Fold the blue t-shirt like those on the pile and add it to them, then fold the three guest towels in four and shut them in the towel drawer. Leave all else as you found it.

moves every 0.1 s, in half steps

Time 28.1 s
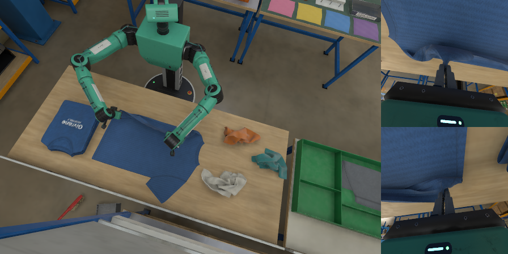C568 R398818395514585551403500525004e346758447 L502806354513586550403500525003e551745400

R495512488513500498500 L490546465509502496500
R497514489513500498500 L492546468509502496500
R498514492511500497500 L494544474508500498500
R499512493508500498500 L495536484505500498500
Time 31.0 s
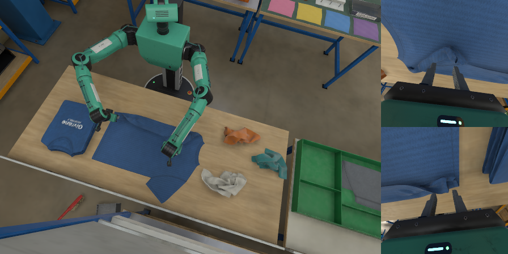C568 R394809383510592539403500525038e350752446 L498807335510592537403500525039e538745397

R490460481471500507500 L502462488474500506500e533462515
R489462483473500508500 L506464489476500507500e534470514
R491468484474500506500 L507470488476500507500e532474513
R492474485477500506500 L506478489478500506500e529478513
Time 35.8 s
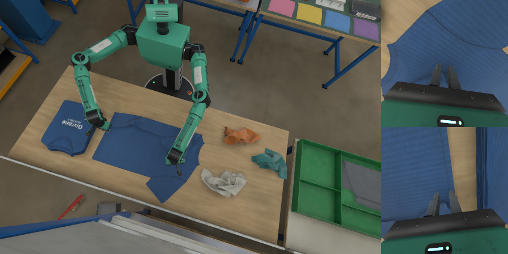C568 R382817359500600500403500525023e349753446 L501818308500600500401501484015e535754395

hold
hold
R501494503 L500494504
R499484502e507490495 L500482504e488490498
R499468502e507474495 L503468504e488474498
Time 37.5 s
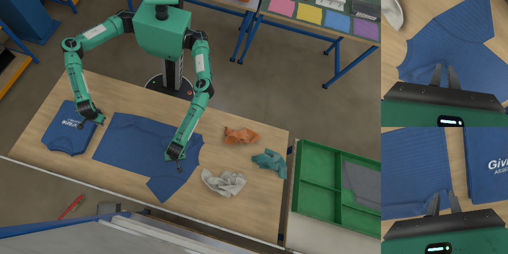C568 R382790359500600500403500525023e349725446 L501791308500600500401500484015e535726395

L501498503
R499496502
hold
hold
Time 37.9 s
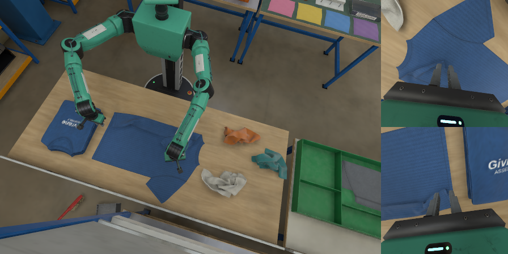C568 R382790359500600500403500525023e349725446 L501791308501600500401501484015e535726395

B502499500
B507498500
B516496500
B525494501
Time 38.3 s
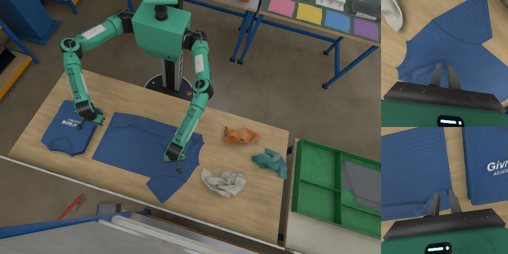C568 R381789357500600499403500525023e347726443 L500790306500600500401500484015e533726392

B533492501
B539490501
B543489501
B546488501
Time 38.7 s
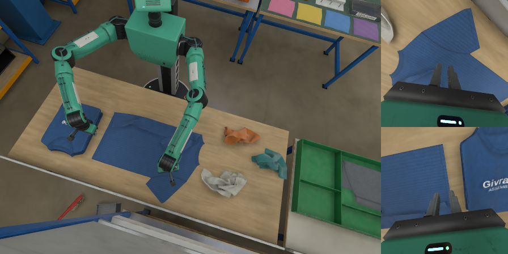C568 R373790341500600500403500525023e340726428 L492791290501600500401501483015e525726378

B547488500
B547488500
B544489501
B540490501
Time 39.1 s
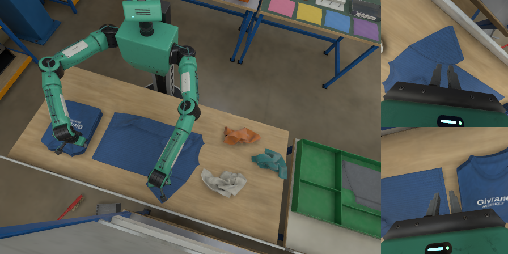C568 R363790322500600500403500525023e329725409 L482791272501600500401501483015e516726360

B534491500
B528493500
B519495501
B511497500
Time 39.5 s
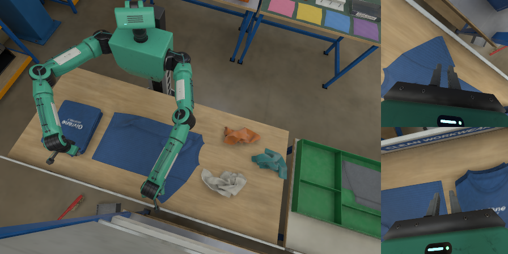C568 R357790312500600500403500525023e323725398 L476791261501600500401501483015e510725349

hold
L502496508499500502500
L502498505
hold
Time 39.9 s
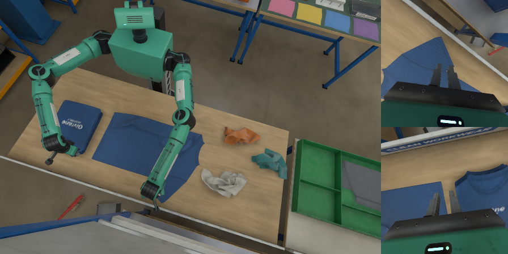C568 R357789311500600500403500525023e323725398 L476790260500600500401500483015e510725348

hold
hold
hold
hold
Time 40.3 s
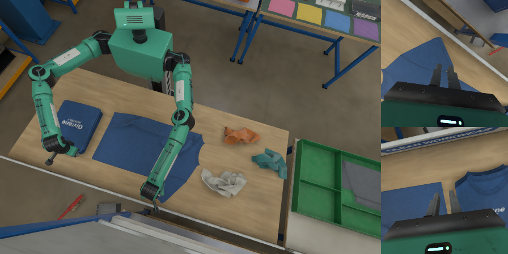C568 R356790311500600500403500525023e323725397 L475791260500600500401500483015e510726348

hold
hold
R503504504500494500500 L500504504500502500500
R504508505500486500503 L502508505500504500503
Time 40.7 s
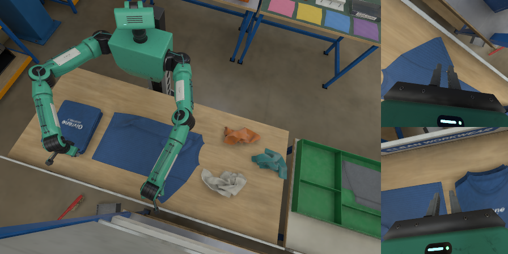C568 R357790311500600500403500523023e323726397 L476791260500600500401500484015e510726348

R505514507500478500500 L503512506498506499500
R507518508500472500500 L504514505497508501500
R509520509500468500500 L504518505497508501500
R511522508500466500500 L503522506498508499504
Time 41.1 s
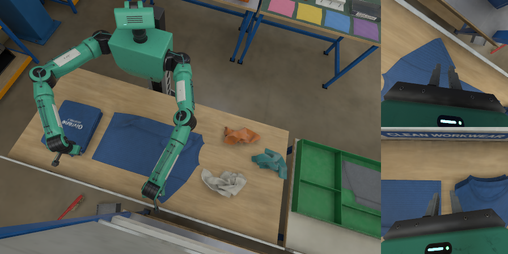C568 R358794312500600500400500503026e322728397 L476795260500600499401500489018e512727348

R511522508500464500500 L504522505498510499500
R510522510500464500503e506512494 L504522505497510501500
R509524509500466500500e504512497 L503522506497510501500
R510522507499466502500e504516497 L504520505498510499504
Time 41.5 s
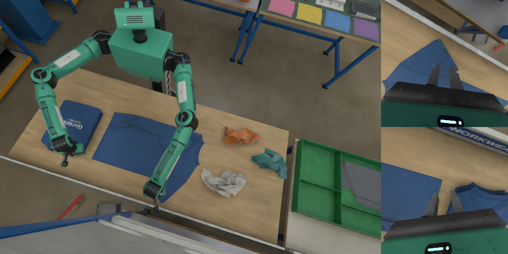C568 R361799313500600500403501476029e322731397 L477800261500600497400500497022e515729348

R509524509499464502500e506516494 L504520505500508500500
R510522510500464500500 L503522504499508502500
R510522510500466500500 L504522505497510501500
R511522508500466500503 L504520505498510499504
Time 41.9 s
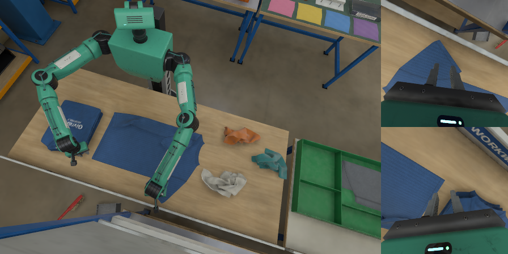C568 R363805315500600500413500451029e322733397 L478806261499600497400499504026e516732348

R510524507500464500500 L504520505498510499500
R510522507500464500500 L503520504497510501500
R510522510500466500500 L504520505497508501500
R510522510500466500500e508512493 L503522506498510499504
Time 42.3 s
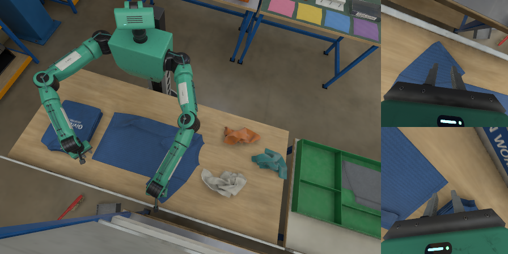C568 R365810316500600500429500430032e322737397 L479811261499600495401499511030e518734348

R509522509500464500500e507510495 L503522506498510499500e488512496
R510522507500464500503 L504520505498510499500
R509524509500466500500 L503518504497508501500
R510526510500466500500 L504524505497508501504
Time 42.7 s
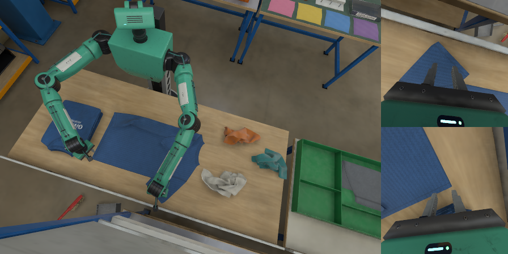C568 R367816318500600500450500413035e322739396 L479816262499600494402500518034e518736348

R509520509500468500500 L504520505498508499500
R507518508500470500500 L504516505498508499500
R505514507498476499500 L503512504498508499500
R506510506498482499500 L503508504
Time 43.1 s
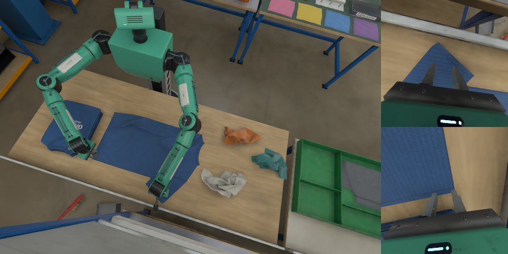C568 R369820319500600500469500405035e322742396 L480820262499600493403500523038e519738348

R503504504 L500504504500502500500
hold
R501498503500500500500
hold
hold
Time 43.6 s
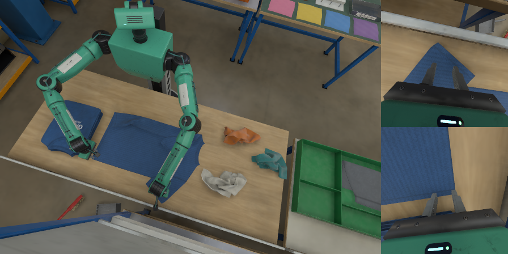C568 R369821319500600500475500403035e322743396 L480821262499600493403500525038e519738348

R499498502
L499496502
hold
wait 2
R499506502 L501504503
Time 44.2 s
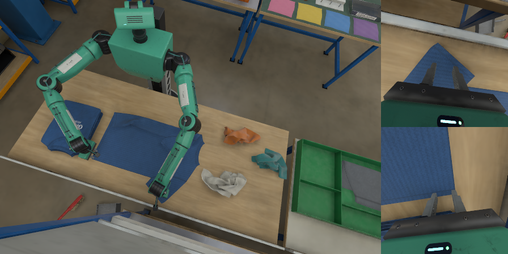C568 R369821319500600500475500403035e322743396 L480821262499600493403500525038e519738348

R499514502e507506495 L504514502
R501526503e511510492 L504528502e484524500
R501530503 L506536501
R499528502 L504528502
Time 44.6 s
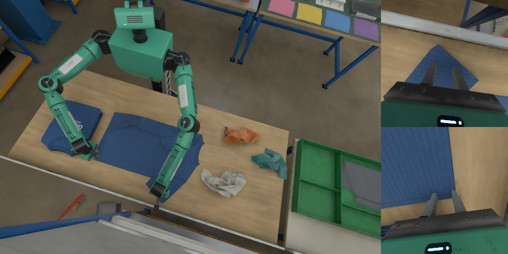C568 R369827319500600500475500403035e323744396 L481828262499600494403500525038e518742348

R498522504 L503522504
R501508503 L501508503
L501500503
hold
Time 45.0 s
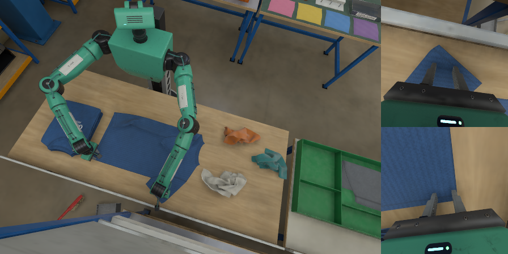C568 R369829319500600500475500403035e324746396 L482830262499600494403500525038e517744348

hold
hold
R499500502 L498500504
R499504502 L500502504
R499506502 L501504503
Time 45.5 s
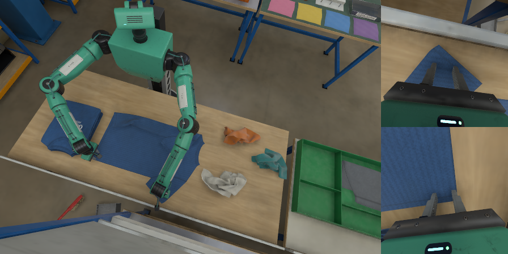C568 R369830319500600500475500403035e324747396 L481830262499600494403500525038e517744348

R501504503 L501504503
R501506503 L498504504
L498504504
L499506502
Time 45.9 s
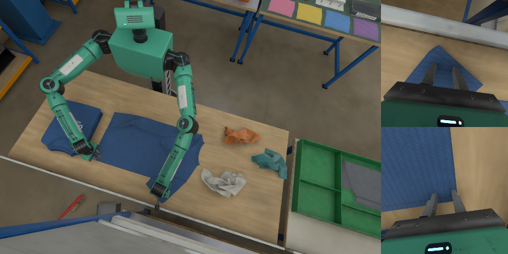C568 R369830319500600500475500403035e324747395 L481832262499600493403500525038e516745347

L500506500
L499504502
L501504503
L501504503
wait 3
L501506503
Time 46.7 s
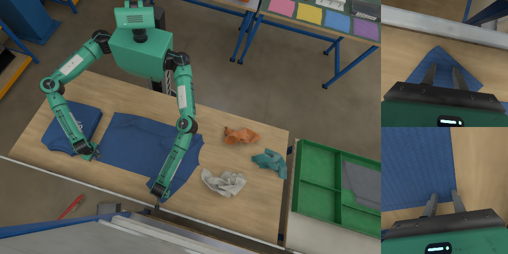C568 R369830319500600500475500403035e324747395 L481833262499600493403500525038e515746347

R501506503500500500496 L501504503499500502495
R502506505 L498504504
R501506507500500500490 L498506504500500500493
R501506507 L495504504
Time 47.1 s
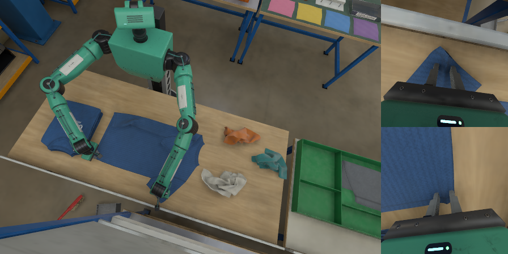C568 R369830320500600500475500403023e324747396 L481833262498600493403500525027e516746347

R501506507500500500497 L495504504500500500495
R501506507
R501506507500500500494 L498504504500500500494
R501506510 L497504505
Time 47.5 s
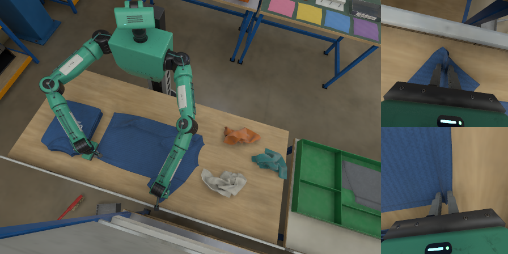C568 R370830320500600500475500403014e323747396 L481832262499600493403500525016e515746347

R501506510500500500496 L497506505500500500494
R501506510 L495504504
R500506509500500500497 L495504504500500500497
R500506509
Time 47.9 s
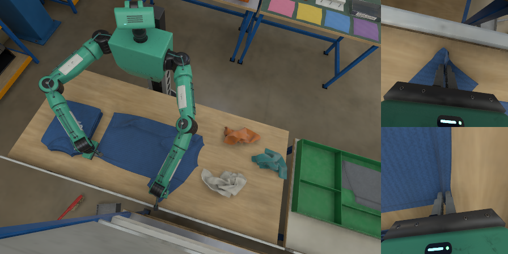C568 R370830322500600499475499403006e322747396 L480833262499600493403500525005e515746347

R500506509 L498504504500500500495
R500506509 L497504505
R500506509
hold
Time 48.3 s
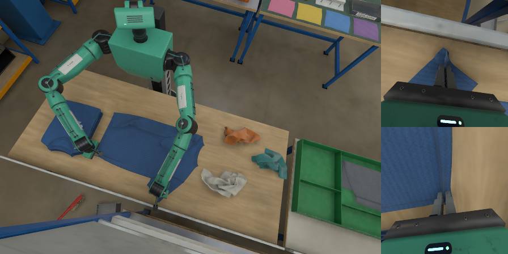C568 R370830322500600499475499403006e322747397 L479832262499600493403501525003e515746347

hold
hold
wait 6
R500502504 L500492504499500502500
R500496504500500500500 L500478509
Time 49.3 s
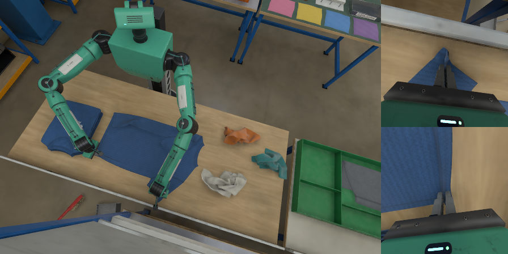C568 R370830323500600499475499403006e322747397 L479832262498600493403500525003e516746347

R499488506497500501500 L504460514497500501500
R501480507495500502500 L506446519495500502500
R502476508492500502500 L507438524492500502500
R502476508492500502500 L506442526493500501500
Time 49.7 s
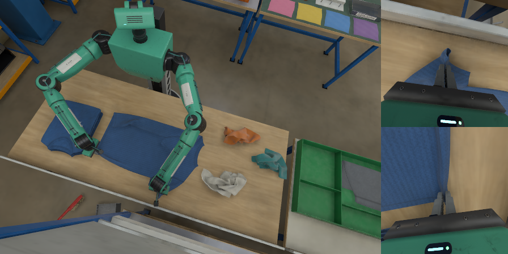C568 R371826324499600495475495403006e320744398 L480820266497599488403500525003e526737349

R499486506 L504464518497500501500e517474507
hold
hold
hold
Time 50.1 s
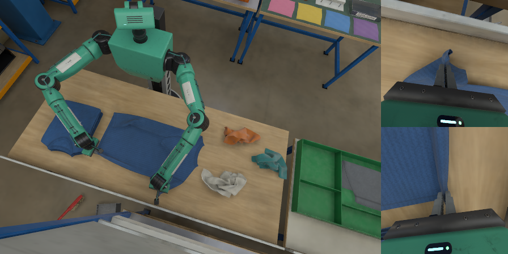C568 R370825324498600494475494403006e319744399 L481818267497599488403500525003e529733350

hold
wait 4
R501498503
hold
hold
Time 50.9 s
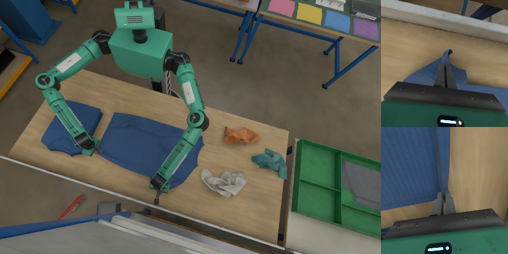C568 R371825324498600494475494403006e319744399 L481818267497599488403500525003e529733350

hold
hold
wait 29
R502486505495500502500 L505470516496500500500
R503476511490500501500 L510444533492500502500
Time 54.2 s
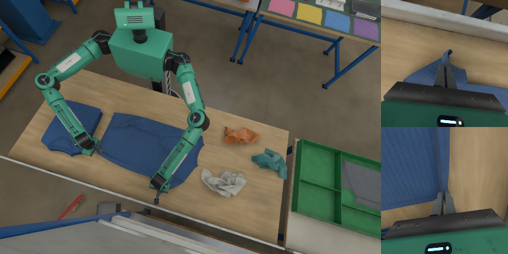C568 R371825324498600494475493403006e318743399 L481818268497599488403500525003e531731351

R503472515489500503500 L515438544489500503500
R505478516489500503500 L515448547492500502500
R504482514489500503500 L513456548492500502500e546468525
R501484514489500503500 L512460550492500502500e547466530
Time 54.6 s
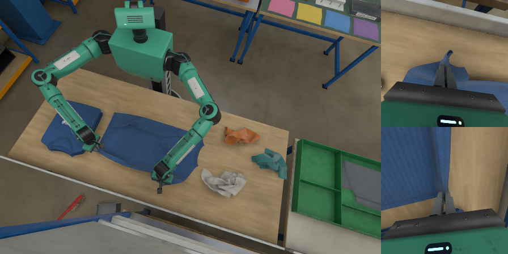C568 R372820327496599485475485404006e315740402 L484805276495598480403500526003e545722358

R502484517490500501500 L514464553492500502500
R503486520490500501500 L516466559492500502500
R503486520489500503500e490484510 L517474561492500502500
R503488520486500504500 L517482561490500501500
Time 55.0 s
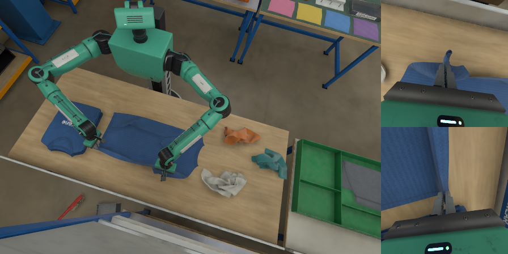C568 R373817331494597476476475406006e312737405 L487797290492596472403500525003e557718366

R505488521486500504500 L517488561490500501500e552512535
R506490523489500503500 L517488561490500501500e553522536
R506490526489500503500 L517492561490498501500e549520536
R506494526487500502500 L516496563489500503500e544514537
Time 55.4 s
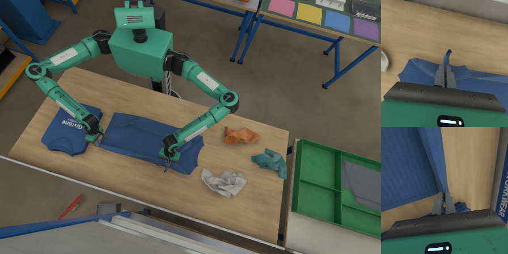C568 R374815335491594467476466409006e309735408 L491795303491593464403501525003e570721375

R505498525486500504500 L516502563489500503500e543514539
R505502525486500504500 L517512561489500503500e538516539
R505504525487500502500 L516520559490500501500e534522534
R505506525487500502500 L515528556492500502500e535538532
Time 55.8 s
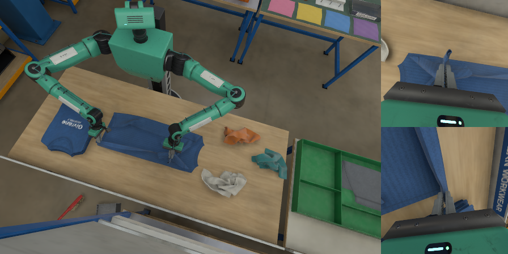C568 R375815340489590458477456413006e307736410 L494797316489589457403500525003e579725385

R506506523489500503500 L514532553491500504500e534544534
R506510523488500505500 L514534553489500503500
R504512522488500505500 L514536551490500501500
R505512521487500502500 L513538548490500501500
